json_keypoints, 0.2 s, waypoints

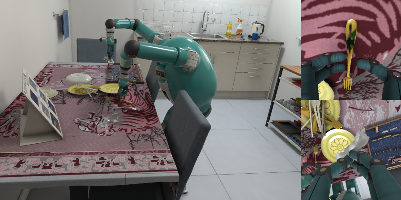R 427 -338 241, 0 0 -100, -43 -90 0, 0, tips 0 -5 146, 12 3 147, -12 3 148. L 399 -55 24, 9 -5 -99, 59 81 1, 21, tips 0 20 129, 12 -19 130, -12 -18 130. Base. Camera 744 1532 690, -30 -87 -38, -95 31 6
{"right": {"points": [426.9, -338.0, 361.4, 431.4, -329.2, 241.4, 422.8, -347.2, 241.4], "thumb": [0.0, -5.0, 145.7], "index": [11.5, 3.4, 146.9], "middle": [-11.5, 2.9, 147.9]}, "left": {"points": [388.1, -48.8, 143.6, 411.5, -38.2, 24.6, 387.0, -71.5, 24.0], "thumb": [0.0, 19.9, 129.1], "index": [11.5, -18.9, 130.3], "middle": [-11.5, -18.3, 130.4]}, "base": [0.0, 0.0, 0.000]}

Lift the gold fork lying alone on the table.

{"right": {"points": [426.8, -338.1, 361.4, 431.3, -329.2, 241.4, 422.8, -347.3, 241.5], "thumb": [0.0, 8.4, 139.3], "index": [11.5, -6.9, 142.6], "middle": [-11.5, -9.5, 141.7]}, "left": {"points": [387.9, -48.4, 138.1, 411.3, -37.9, 19.0, 386.6, -71.0, 18.4], "thumb": [0.0, 20.4, 129.9], "index": [11.5, -19.0, 130.2], "middle": [-11.5, -19.1, 130.4]}}
